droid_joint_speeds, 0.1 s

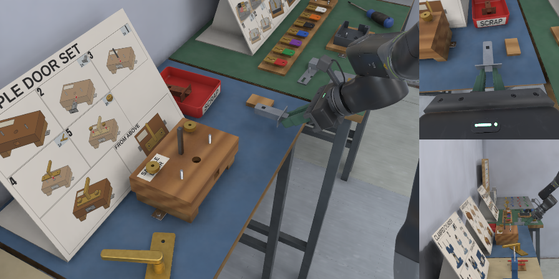R joints 21 36 86 59 50 80, 605 -83 50, 55 50 -67, 67 -74 1, 15. Torso joints 378. Base. Camera -51 343 688, 69 -25 -68, -34 -94 0

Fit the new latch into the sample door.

[-0.02, -0.33, 0.56, 0.17, -0.13, -0.25, 1.00, 0.000, 0.000, 0.000, 0.00]
